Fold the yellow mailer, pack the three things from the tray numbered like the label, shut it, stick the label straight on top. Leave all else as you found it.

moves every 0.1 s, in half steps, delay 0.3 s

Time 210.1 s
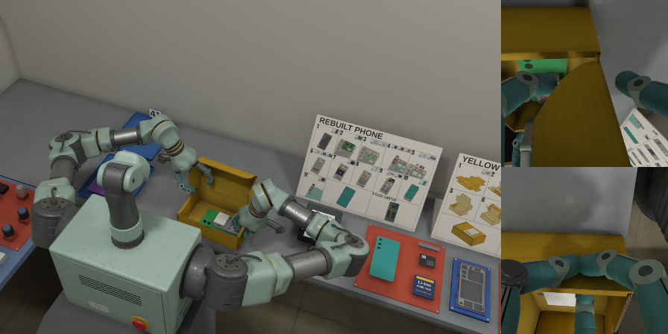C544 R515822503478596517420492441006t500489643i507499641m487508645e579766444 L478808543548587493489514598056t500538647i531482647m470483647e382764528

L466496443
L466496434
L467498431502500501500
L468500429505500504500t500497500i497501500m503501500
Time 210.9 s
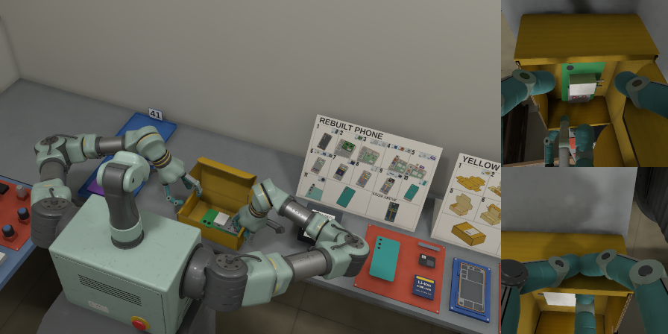C544 R515822503478596517420492441006t500489643i507499641m487508645e579766444 L469807528547588495489512599057t500536647i531482647m469482647e372765526

L488498453519500517500t500504502i506496503m494496503
hold
L497498492
hold
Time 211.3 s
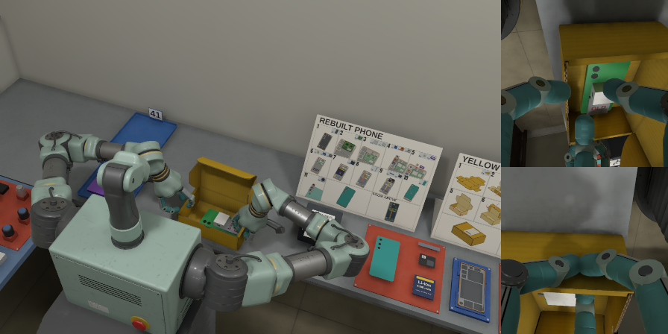C544 R515822503478596517420492441006t500489643i507499641m487508645e578766444 L465808518538592505487500599031t500526644i519489643m481489643e375762527

hold
L517502501505500504500t500498499i498501499m503502499
L534506502511498509500t500494499i492504498m508505498
L549510504516498514500t500496500i496502500m504502500
L552512506517498516500t500497501i497502501m503502501
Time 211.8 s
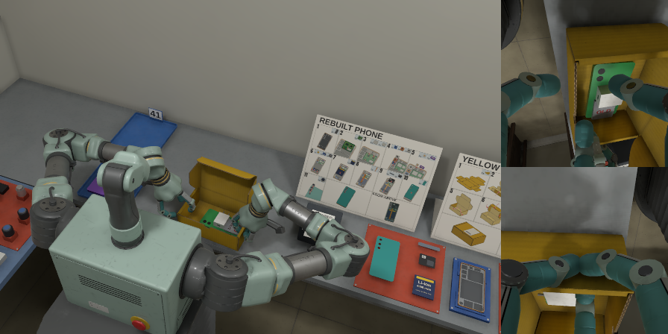C544 R515822503478596517420492441006t500489643i507499641m487508645e579766444 L465808515534594509487495599048t500532647i528484647m472484647e378760529

L551514508519498517500t500497501i498501501m501501501
L547516508517498516500t500497499i496503498m504503498
L542520510514498513500t500491497i488507495m512507495
L534524513509498509500t500495500i497502500m504502500
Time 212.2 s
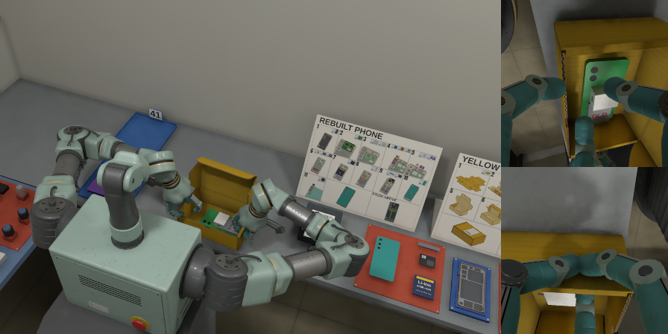C544 R515822503478596517420492441006t500489643i507499641m487508645e578766444 L471809517528595516487487598037t500527646i523486646m477487646e389758531

L527528514t500498501i500500502
L521532516504500502500t500499502i501500503m500500503
L519536517t500497501i498501501m502501501e512514497
L515538520t500495500i496502500m504502500e512504499
